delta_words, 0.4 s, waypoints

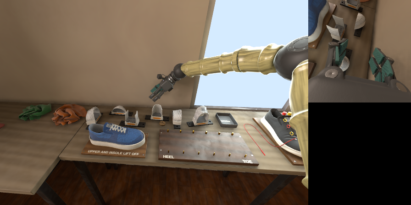R -2 422 740, -68 73 6, 10 1 100, 72. Camera 564, 0 55 84, 100 0 0

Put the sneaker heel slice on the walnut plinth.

R right 18 up 12 near 22 cw 1
